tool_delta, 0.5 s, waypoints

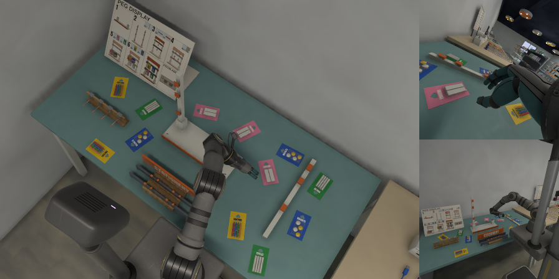R 228 1593 622, 44 90 4, 63 -28 -72, 29, tips 13 18 105, 20 60 105, 5 60 106. Base. Camera 2453, 3 90 43, 100 -4 0

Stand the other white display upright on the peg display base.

R544648612537462479500t500500500i500501500m500500500 B500500500
